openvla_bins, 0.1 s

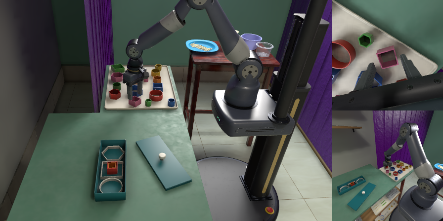R -145 -75 1343, -6 83 56, -59 42 -69, 56. Base. Camera 754, 6 -83 -56

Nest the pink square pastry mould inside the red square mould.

128 129 129 128 128 128 130 128 128 128
